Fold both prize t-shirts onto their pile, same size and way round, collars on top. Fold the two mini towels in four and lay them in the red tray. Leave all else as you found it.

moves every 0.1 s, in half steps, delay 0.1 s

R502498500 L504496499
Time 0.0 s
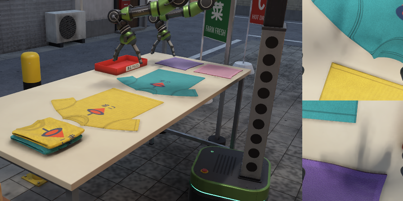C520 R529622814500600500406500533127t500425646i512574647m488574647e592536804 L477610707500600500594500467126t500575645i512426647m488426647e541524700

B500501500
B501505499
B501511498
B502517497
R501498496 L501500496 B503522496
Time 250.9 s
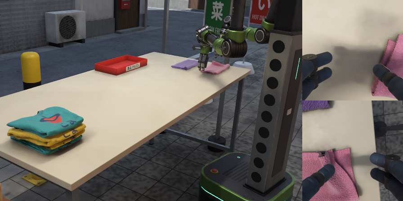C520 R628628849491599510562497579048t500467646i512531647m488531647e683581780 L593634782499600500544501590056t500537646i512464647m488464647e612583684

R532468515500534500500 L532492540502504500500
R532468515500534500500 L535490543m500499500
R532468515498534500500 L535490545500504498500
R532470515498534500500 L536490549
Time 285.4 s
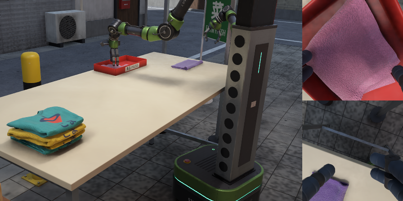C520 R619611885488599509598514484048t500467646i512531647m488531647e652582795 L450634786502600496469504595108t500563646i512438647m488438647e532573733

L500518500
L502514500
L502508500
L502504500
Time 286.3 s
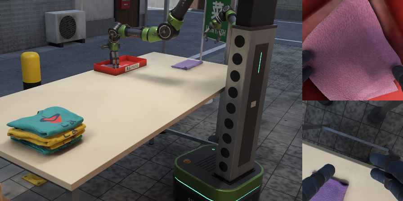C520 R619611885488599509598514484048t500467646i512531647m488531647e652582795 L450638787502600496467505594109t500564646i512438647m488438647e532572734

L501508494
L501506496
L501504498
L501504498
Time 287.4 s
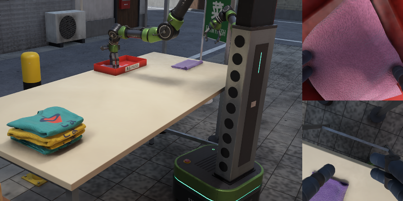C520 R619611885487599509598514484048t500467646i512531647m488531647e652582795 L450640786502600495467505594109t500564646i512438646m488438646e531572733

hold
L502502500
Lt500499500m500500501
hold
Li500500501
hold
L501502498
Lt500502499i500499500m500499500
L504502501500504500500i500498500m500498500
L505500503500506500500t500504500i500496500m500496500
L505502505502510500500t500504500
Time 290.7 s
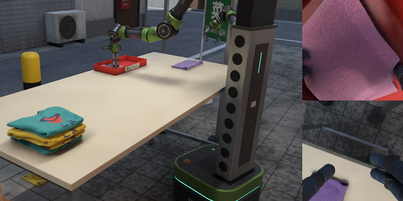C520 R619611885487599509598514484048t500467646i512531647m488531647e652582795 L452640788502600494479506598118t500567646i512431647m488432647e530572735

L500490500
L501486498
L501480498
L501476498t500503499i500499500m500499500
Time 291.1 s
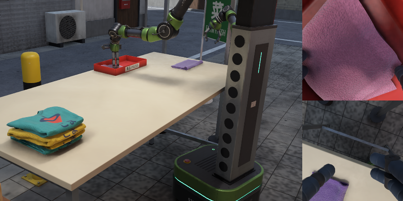C520 R619611885488599509598514484048t500467646i512531647m488531647e652582795 L451638788501600495479505598118t500567646i512432647m488432647e531572734

L502472500t500505499i500498500m500497500
L502466500
L502458501
L503452503
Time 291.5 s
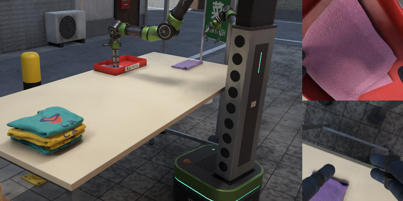C520 R619611885488599509598514484048t500467646i512531647m488531647e652582795 L451634788501600496479504598125t500572645i512430647m488429646e532572734

L503446505
L505446505
L505446505
L508452506
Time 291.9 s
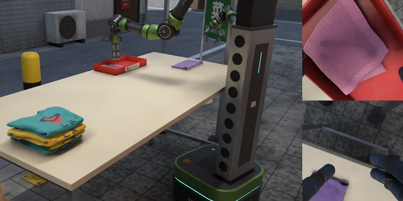C520 R619611885488599509598514484048t500467646i512531647m488531647e652582795 L452625789501600496479504598126t500572645i512429647m488429647e532572734

L505460505
L505470505
L502482501
hold
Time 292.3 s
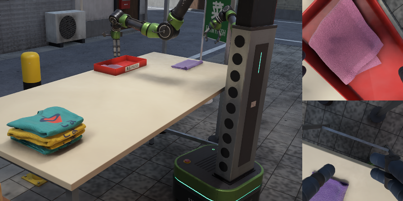C520 R619611885488599509598514484048t500467646i512531647m488531647e652582795 L453619790501600496479504598126t500572645i512429647m488429647e532572735

hold
hold
L518498506502504500500t500498501m500501500
L534496515502506500500t500493502i500504501m500505501
L552494521502510500500t500496500i500503500m500503500
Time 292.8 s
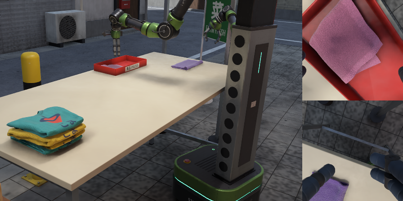C520 R619611885488599509598514484048t500467646i512531647m488531647e652582795 L453619791501600496479504598126t500572645i512429647m488429647e532572735

L559494525502510500500t500496500i500504500m500505500
L566494528504512501500t500497499i500503499m500504499
L569494531504512501500t500496500i500503500m500504500
L575494532504514501500t500496500i500504500m500505500
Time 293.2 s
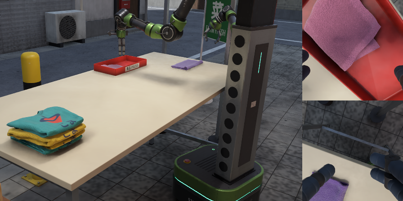C520 R619611885488599509598514484048t500467646i512531647m488531647e652582795 L464618796500600497486503599113t500565646i512435647m488436647e539575734

L580494535504516499500t500496500i500504500m500505500
L586498535504516499500t500496500i500504500m500505500
L591502536504518499500t500496500i500507500m500505500
L595506535502518500500t500496500i500504500m500505500
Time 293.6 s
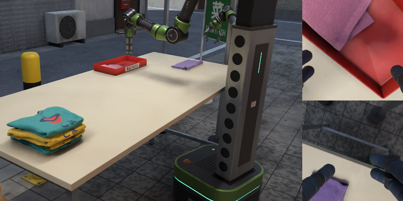C520 R619611885488599509598514484048t500467646i512531647m488531647e652582795 L477617802500600500495500600103t500560646i512439647m488441647e546578733

L599508536500518500500t500496500i500507500m500505500
L602508540500518500500t500496500i500504500m500505500
L606510539500520498500t500492500i500508500m500505500
L608510540501520498500t500496500i500504500m500505500
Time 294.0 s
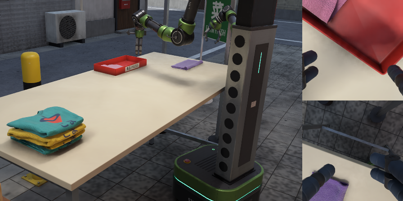C520 R619611885488599509598514484048t500467646i512531647m488531647e652582795 L494619808500600500505500600092t500556646i512446647m488447647e554580731

L608512540501520498500t500493500i500504500m500505500
L611512542502520500500i500504500m500505500
L611512542500522500500i500504500m500505500
L611514542500522500500t500496500i500505500m500505500
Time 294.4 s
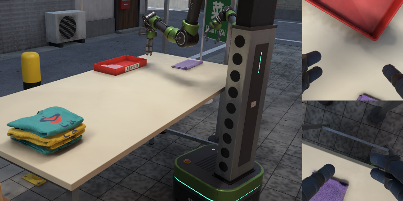C520 R619611885488599509598514484048t500467646i512531647m488531647e652582795 L512621816500600500517500599079t500548646i512451647m488453646e559581729

L609516542500520500500t500496500i500508500m500505500
L607520543501520498500t500496500i500505500m500505500
L605520543501520498500t500496500i500505500m500505500
L602522542502520500500t500495500i500505500m500505500
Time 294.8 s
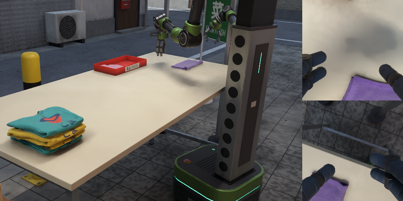C520 R619611885488599509598514484048t500467646i512531647m488531647e652582795 L530624823500600500529500596069t500544646i512458647m488458646e563581730

L600522540500520500500t500495500i500504500
L596522539500518500500t500495500i500504500m500504500
L591520538501518498500t500498500i500501500m500501500
L589520537501516498500
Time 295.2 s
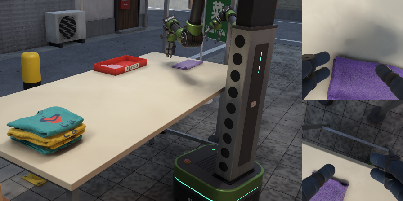C520 R619611885487599509598514484048t500467646i512531647m488531647e652582795 L547628830500600499540501592059t500539646i512462647m488463647e565581733

L584520534502516500500
L577522531502514500500
L570526527502512500500
L563528524500510498500
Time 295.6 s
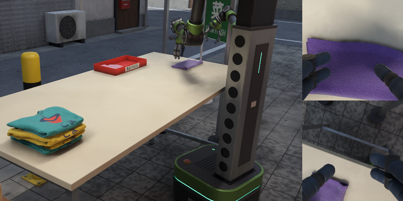C520 R619611885487599509598514484048t500467646i512531647m488531647e652582795 L561632837500600500548500588059t500538646i512462647m488463646e567580736

L556530520
L541534517500504500500
L527540508
L513530503
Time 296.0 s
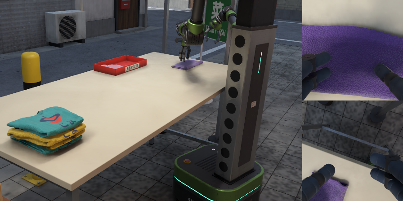C520 R619611885487599509598514484048t500467646i512531647m488531647e652582795 L570637840500600499551501586059t500538646i512462647m488463646e568579740

hold
L501504498
hold
hold
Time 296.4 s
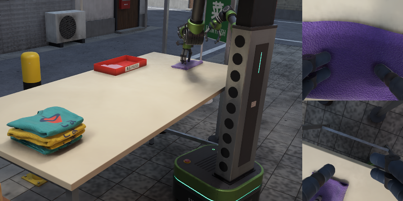C520 R619611885487599509598514484048t500467646i512531647m488531647e652582795 L571640841500600499551501586059t500538646i512462647m488463646e568579740

hold
hold
L497498497
hold
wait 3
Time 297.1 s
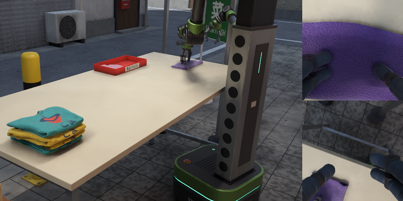C520 R619611885487599508598514484048t500467646i512531647m488531647e652582795 L571640840500600499551500586059t500538646i512462647m488463646e568579739

L501502498
L501506498
L500508498
L500508498
L500508498
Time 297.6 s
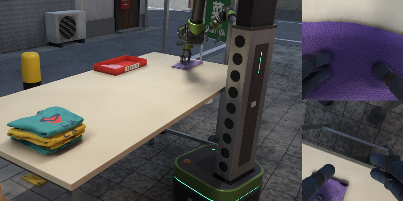C520 R619611885487599509598514484048t500467646i512531647m488531647e652582795 L571641841500600500551500586059t500538646i512462647m488463646e568579740

L500508498
L500508498
hold
Lt500501500
Lt500498500i500503500m500503500
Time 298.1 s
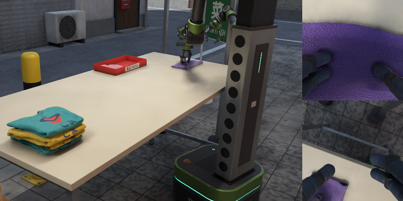C520 R619611885487599509598514484048t500467646i512531647m488531647e652582795 L571642841500600500551500586059t500538646i512462647m488462646e568579740

Lt500493499i500505500m500505500
Lt500486498i500510499m500510499
Lt500482496i500514498m500514498
Lt500483496i500515498m500514498
L501504496t500490498
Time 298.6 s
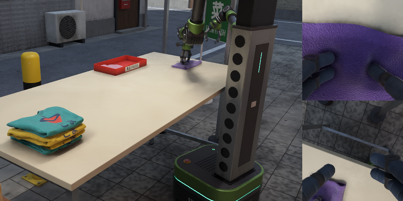C520 R619611885487599509598514484048t500467646i512531647m488531647e652582795 L571642841500600499551501586039t500526644i512470646m488470645e568579740

Lt500497500i500506500m500505500
L501504496t500502502i500500501m500501501
Lt500508503i500495502m500496502
Lt500511503i500493502m500493502
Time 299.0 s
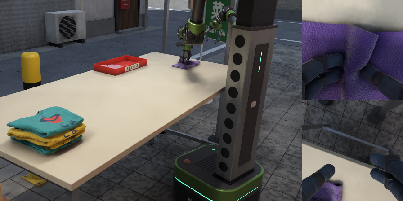C520 R619611885487599509598514484048t500467646i512531647m488531647e652582795 L571643841500600500551501586024t500519643i512479645m488478645e568579740

Lt500510502i500492502m500493502
Lt500509501i500493501m500493501
Lt500507501i500493501m500494501
Li500494501m500494501
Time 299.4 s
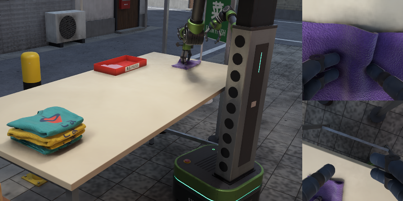C520 R619611885487599509598514484048t500467646i512531647m488531647e652582795 L571642841500600500552500586037t500528645i512474646m488474646e568579740

Lt500499501i500500501m500500501
Lt500493499i500505500m500505500
Lt500484496i500512498m500512498
Lt500477492i500518495m500518495
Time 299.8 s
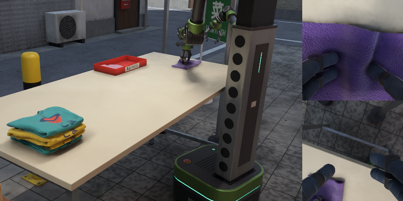C520 R619611885487599509598514484048t500467646i512531647m488531647e652582795 L571642841500600500551500586032t500525644i512475646m488475646e568579740

Lt500481493i500517495m500517495
Lt500489496i500511497m500511497
Lt500498501i500504500m500504500
L501504498t500502503i500501502m500500502
Lt500503503i500499502m500499502
Lt500503503m500498502
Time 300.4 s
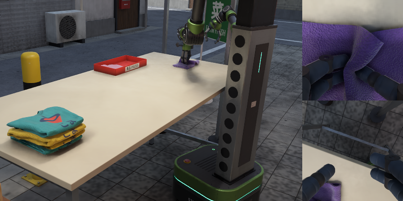C520 R619611885487599509598514484048t500467646i512531647m488531647e652582795 L571643841500600500551500586009t500513642i512487644m488487644e568579740

Lt500503502i500499501
L499508496t500504502i500498501m500497501
Lt500505502i500496502m500496502
L499506496t500501501i500499501m500499501
Lt500497499i500501500m500501500
Lt500496499i500502500m500502500
Lt500494498i500504499m500504499
Lt500489495i500509497m500509497
Lt500484492i500513495m500513495
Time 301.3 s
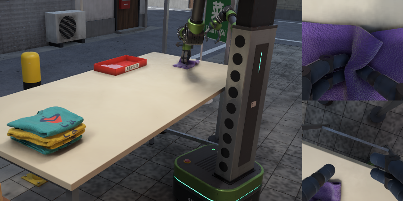C520 R619611885487599509598514484048t500467646i512531647m488531647e652582795 L571643841500600500551500586008t500512643i512487645m488487645e568579740

L501504496t500485493
L501504496
Lm500511496
L501506496i500511496m500511496
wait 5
R492504494498502499500t500497500i500503500m500503500
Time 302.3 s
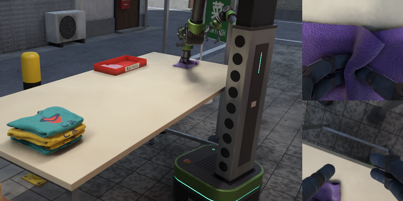C520 R619611885487599509598514484048t500467646i512531647m488531647e652582795 L571643841500600500552500586003t500510642i512489644m488490644e568579740

R483508488494504499500t500496500i500504500m500504500
R471514482489504498500t500496500i500505500m500505500
R464518480485506499500t500497500
R458520477483506498500t500496500i500504500m500504500
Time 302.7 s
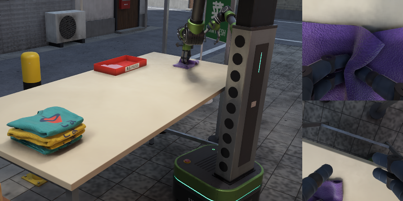C520 R615613883488599504598512481056t500463645i512536647m488536647e651582795 L571643841500600500552500586003t500510642i512489644m488490644e568579740

R453524474481508498500
R448526471481508496500
R446528470479510497500
R443532466477510497500
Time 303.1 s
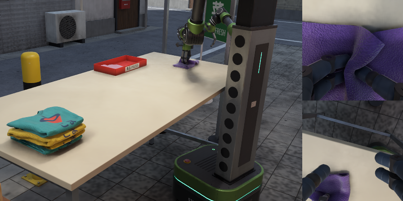C520 R607617878490599493597508476061t500460645i512538647m488538647e650582796 L571643841500600500552500586003t500510642i512489644m488490644e568579740

R440534465477512497500
R439536461475512498500
R439536459475510498500
R441536458475510498500
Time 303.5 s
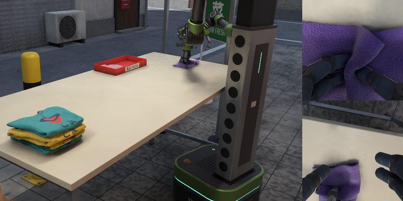C520 R598623873491598481595503469061t500460645i512538647m488538647e649582797 L571643841500600500552500586003t500510642i512489644m488490644e568579740

R441536460477510497500
R443534460477510497500
R446534461479510497500
R452534464483508498500
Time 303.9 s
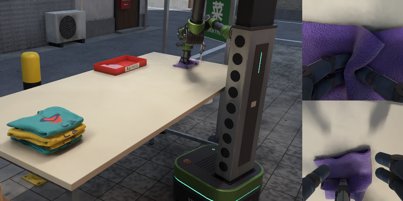C520 R588629866491594467593496464061t500460645i512538647m488538647e647582800 L571643841500600500552500586003t500510642i512489644m488490644e568579740

R461536466
R470536468
R476536469498502500500
R481532474
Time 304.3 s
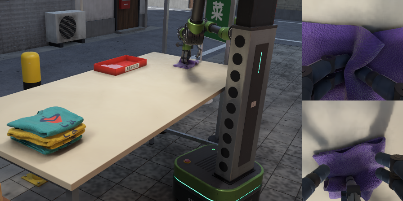C520 R581636859491592462592493462061t500460645i512538647m488538647e646582799 L571643841500600500552500586003t500510642i512489644m488490644e568579740

R485528479
hold
R496508493
hold
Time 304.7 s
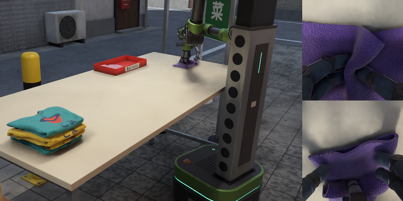C520 R579640857491592462592493461061t500460645i512538647m488538647e646582798 L571643841500600500552500586003t500510642i512489644m488490644e568579740

hold
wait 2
R504504499
R506508499
R505512497
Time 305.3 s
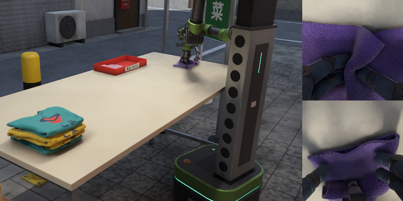C520 R579640857491592462592493461061t500460645i512538647m488538647e646582798 L571643841500600500552500586003t500510642i512489644m488490644e568579740

R503510497 Li500512496
R501504498
R501498498
Ri500501500 Lt500486494m500511496
